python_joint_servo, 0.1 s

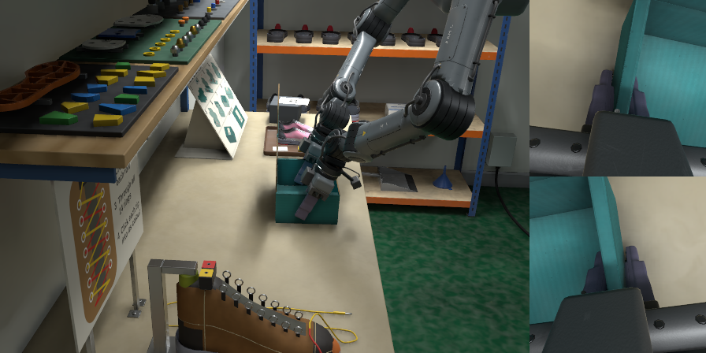R joints 31 25 -90 82 -10 -54 94, 398 -61 29, 43 5 -90, 10 -100 -1, 19. L joints 13 35 -71 91 5 -56 75, 381 162 33, 45 4 -89, 9 -100 0, 13. Torso joints 694. Base. Camera 330 1507 739, 10 -91 -41, -99 -12 1
right.servo_j([0.550, 0.429, -1.577, 1.433, -0.178, -0.948, 1.642])
right.gripper.move(0.019)
left.servo_j([0.226, 0.607, -1.232, 1.581, 0.084, -0.971, 1.312])
left.gripper.move(0.013)
torso.move(0.694)
base.move(0.000, 0.000, 0.000)

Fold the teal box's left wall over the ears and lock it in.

right.servo_j([0.556, 0.417, -1.627, 1.407, -0.110, -0.945, 1.629])
left.servo_j([0.230, 0.584, -1.251, 1.522, 0.106, -0.935, 1.307])
left.gripper.move(0.009)
torso.move(0.692)
